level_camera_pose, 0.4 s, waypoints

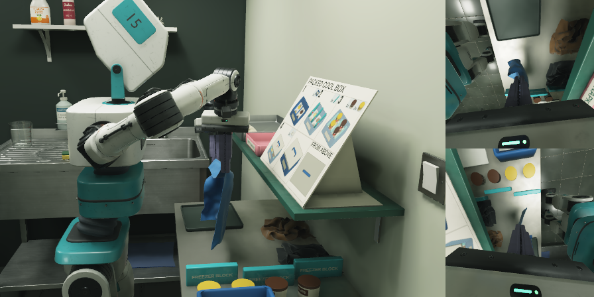R 13 343 1168, 1 99 15, -99 -1 13, 2. L -18 403 1384, 6 96 -27, 98 0 20, 3. Base. Camera 673, 0 24 97, 100 -1 0
R503586542501599515401499513002 L495601596506596473598500520003 B500500500

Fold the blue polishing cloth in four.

R504588539500599517400500501000 L496598596503598483599500514000
